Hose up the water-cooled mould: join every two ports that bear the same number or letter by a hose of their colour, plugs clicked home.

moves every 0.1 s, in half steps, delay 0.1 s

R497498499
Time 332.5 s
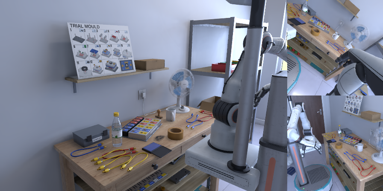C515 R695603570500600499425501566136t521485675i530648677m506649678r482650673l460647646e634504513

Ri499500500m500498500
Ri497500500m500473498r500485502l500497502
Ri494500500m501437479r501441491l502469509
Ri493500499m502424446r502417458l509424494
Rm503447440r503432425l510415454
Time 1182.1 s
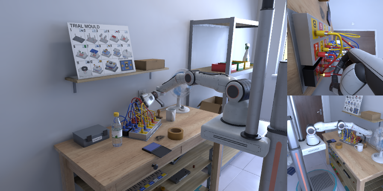C515 R481639652417556495493481402000t525555655i526576657m509565589r486562579l469559572e583562609

R504504498
R502500499
hold
hold
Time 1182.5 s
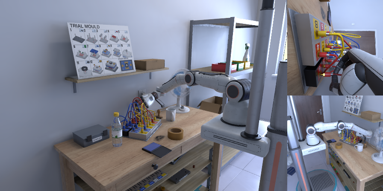C515 R481640652417556495493481402000t525555655i526576657m509565589r486562579l469559572e583563609

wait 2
R504500500
R505502502
R506502503
R507502505t502514493i503487492r500499500
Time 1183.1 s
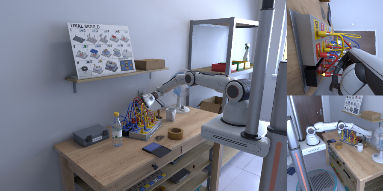C515 R482640652417556495493481402000t525555655i526577657m509565589r486562579l469559572e583563609

R509504504t502516492i503485491
R509504504t502518490i503483489
Rt501520489i502480488
Rt502522488i502478487
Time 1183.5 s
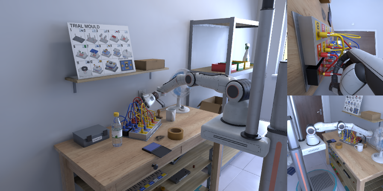C515 R483640653417556495493481402000t526555654i529577657m509565589r486561579l469559572e584564609

Rt501519490i501481489m500499501l501500501
Rt502516492i503484491r500500501
Rt501514494i502486493m500499503r500499502l501499502
R504504500t501511495i502489494m500499503r500499503l501499503
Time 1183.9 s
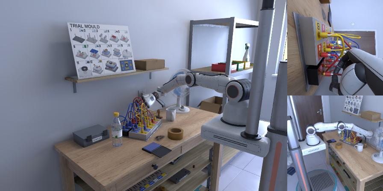C515 R483640654417556495493481402000t525555654i526577656m509564590r486561580l469559573e584564609

R505506502t501508496i502492496m500499504r500499503l501499503
R505508502m500499504r500499504l501499503
R504510500m500500504l501499503
Rt501509496i502490495
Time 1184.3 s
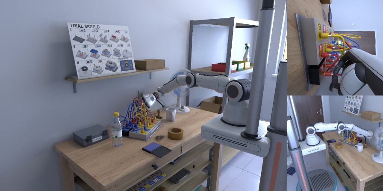C515 R484641654418556495493481402000t525555654i527577657m509562595r486559584l469557576e584566609

R504506498t501510496
Rt501510495i501489494
Rt501511495i501488494
hold
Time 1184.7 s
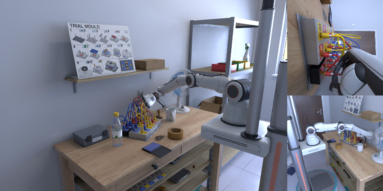C515 R484641655418556495493481402000t525555654i526577657m509563596r486559586l470557578e584566610

R503502496t501506497i502493496m500500502r500499502l501500501
R502502499t500498499i500502499m499498505r500500503l500499502
R502502499t500492500i499508500m499498506r500500503l500500504
R501502497502500499500t499491501i498509500m500499505r500500503l500500504
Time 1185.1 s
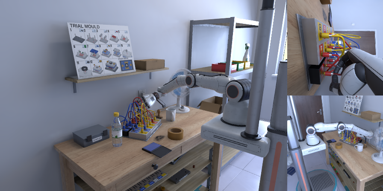C515 R484641655418556495493481402000t524554654i526579656m509561600r486559588l469556579e584566610

R501502497511496494500t500493501m500500503r500499504
R501504497520494487500t500498500m500501502r499499505l500500502
R499506498524494482500m500501502r499499505l500499502
R501506497524494482500r500499505l501499501
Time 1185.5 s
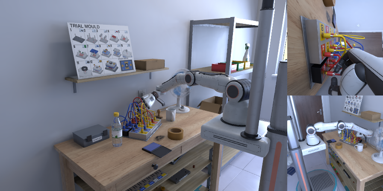C515 R484643655422562498495491401006t524546654i525587656m509561604r486557593l469556583e583563609

R501502497515496490500i500499500l501499501
hold
hold
hold
Rr500500499
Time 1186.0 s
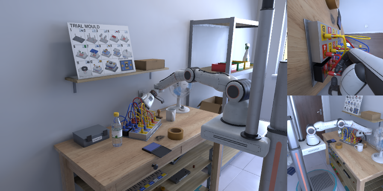C515 R484644655425567502497500400006t524547654i525587657m509561605r486556597l470555585e581557607

hold
R498498496r500500498
hold
Rr500501498
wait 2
Rt500504500i501495500
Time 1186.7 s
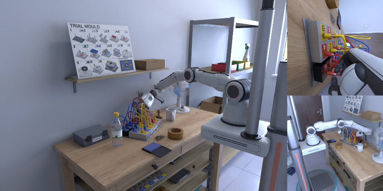C515 R484644655425567502497500400006t524547654i525587657m509561605r486557594l470555585e581557607

R499496498
Rt500504500i501495500
Rt500503501i499500500
hold
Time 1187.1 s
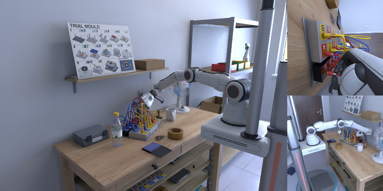C515 R484644655425567502497499400000t524551654i526583657m509561605r486557594l470555585e581557607

Rt500503500
Rt500504500i500501500
Rt500504500
Rt500499500i500499500
Rt501508495i502490495m500500498r500500498l500501498
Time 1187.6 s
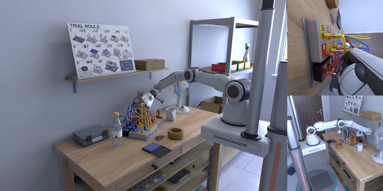C515 R484644655425567502497500400000t524555655i525584657m509562605r486557594l470555585e581557607

R502502499t502514492i503484492m500499495r500500496l501500496
R503508501r500500496l501501496
R505514502t502515492i503485492m500500495r500500496l501501496
R508522502t503518490i504482490m500500495r500500496l501501496
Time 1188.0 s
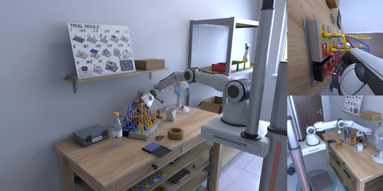C515 R484644655425566502497500400000t524556654i526582656m509561601r486557589l470556581e581557607

R510530501t503520488i504480488r500501496
R511534503t503523487i502476486m500500496r500501496l500501497
R515530506t504525485i500474484m500500496r499501496l500501497
R511526503t507526484i505472483m500500496r499501496l500501497
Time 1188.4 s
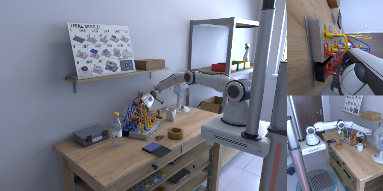C515 R484646655425566502497499400000t522558652i526582655m509561595r486558584l470558576e581560607

Ri506472483m500501496l500501497
Rr500502498l500501498
Rm500502498r500502498
R508518502
R507512501
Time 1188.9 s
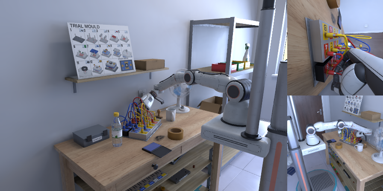C515 R484646655425567502497499400000t521559652i526582655m509563590r486560581l469559573e581561607

R504506500
R504500500
R504496500
R504494500
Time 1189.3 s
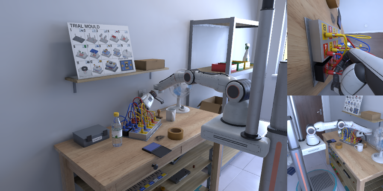C515 R483645655426567501497499400000t522559652i526580655m509563590r486560580l469559573e581560607

Rt507526484m500501499r499501499
Ri506473483
hold
R505496502502500499500
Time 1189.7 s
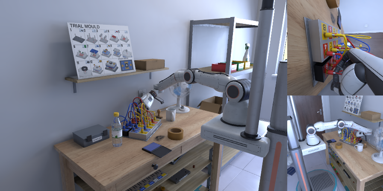C515 R483645655426567502497499400000t522559652i526580655m509564589r485561580l469559573e581559607

hold
hold
Rt505520488i504479487m500499503r500500501l501499501
Rt503502497i501495496m500498509r500499502l500499502
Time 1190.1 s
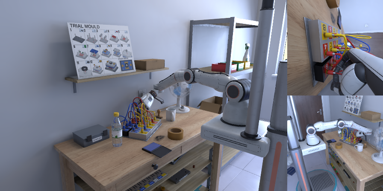C515 R483645655426567502497499400000t522559652i526580655m509564589r485561580l469559573e581558607

Rt502486503i499509501m500499510r500498507l501498507
R505496502t502483503i498512501m500498511r500497512l501497510
Rt501483504i498512502m499500508r500498512l501498509
Rt500493500i499506501m499499505r500499509
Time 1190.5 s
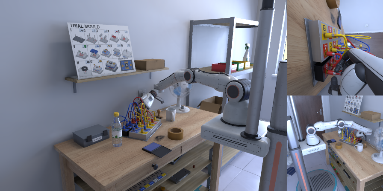C515 R484645655426567502497500400010t525545655i525589656m509561602r485557590l469556582e581558607

Rt500499499i500501500m500500503r500500506
Ri500499500m500500501
Rr501500501
Rt500501500i500499500
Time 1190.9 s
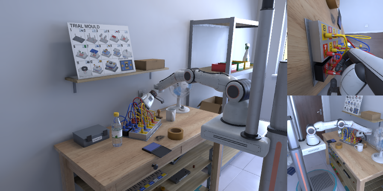C515 R484645655426567502497500400014t525541655i525592657m509561605r486557597l470556585e581558607

Rr500500499
Rr500500499
Rr500500498
hold
R506494499r500500498
R515488499500504500500
R524480498500506500500
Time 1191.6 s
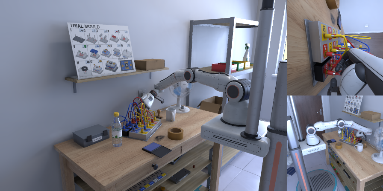C515 R485644655426567502497500400014t525542655i525592657m509561605r486557594l470556584e581557607

R530476500502506499500r499501499
R538472502502510499500
R543466508500516500500r499500500
R546462513500524500500r500500501
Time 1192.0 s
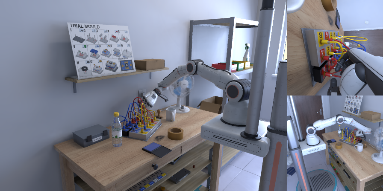C515 R492639656426567508489500401014t525542655i525592657m509561605r486557593l470556584e585544606

R544462514499532498500
R543464513499534498500
R543464513500534500500
R529476507500522500500
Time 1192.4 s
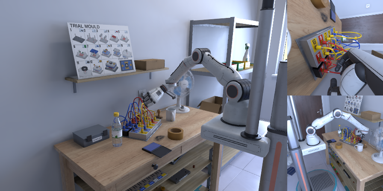C515 R501631660430567526466500406014t525542655i525592657m509561605r486557594l469556585e592526603

R514488501
R502498499
R500500500500500500500
hold
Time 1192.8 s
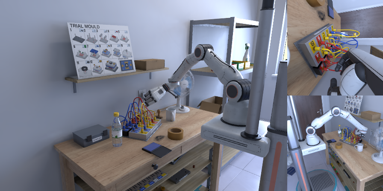C515 R504629662432567530459500409014t525542655i525592657m509561605r486557594l469556585e595520600

R501496497t499498500i499501500
R518488495499508498500t499492500i499507500
R538476490499518498500t497487505i497512505
R556466485499526498500t494488510i498510508
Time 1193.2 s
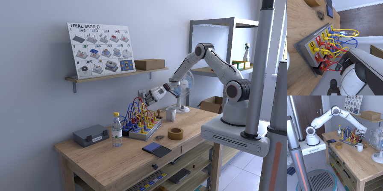C515 R507628661434567533455500411021t524537655i524597657m509562605r486557594l469556585e596518599

R565462478498530496500t495493509i498508509
R572460469497530495500t499497505
R572464460497528495500
R572468453495526496500
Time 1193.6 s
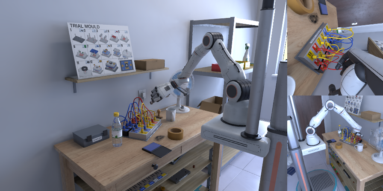C515 R521620657444569546436500423036t520527665i521607667m509562605r486557594l469556585e604502589

R570472448494522494500t501499501
R561478448494516494500
R552484453495512496500
R542490463495510496500
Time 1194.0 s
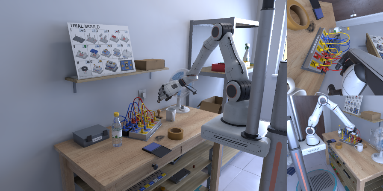C515 R536615646454572552425500434037t521526666i521607667m509562605r486557594l469556585e613489574

R532492471495508496500
R517494481
R507496492499502498500
hold
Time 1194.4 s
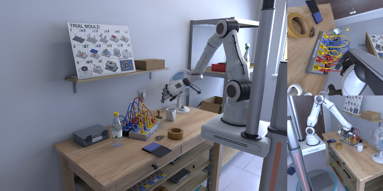C515 R542613641458574553422500438037t521526666i521607667m509562605r486557594l469556585e617485567

hold
hold
hold
hold
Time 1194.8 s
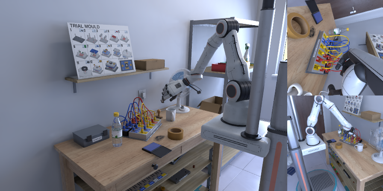C515 R542613641459574553421500438037t521526666i521607667m509562605r486557594l469556585e617485566

hold
hold
hold
hold
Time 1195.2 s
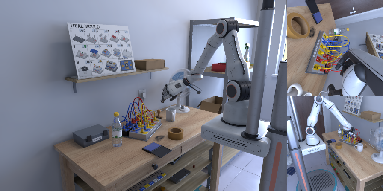C515 R542613641459574552421500438037t521526666i521607667m509562605r486557594l469556585e617485566

hold
hold
hold
hold
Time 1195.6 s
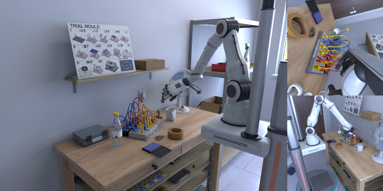C515 R542613641459574552421500438037t521526666i521607667m509562605r486557594l469556585e617485566

done
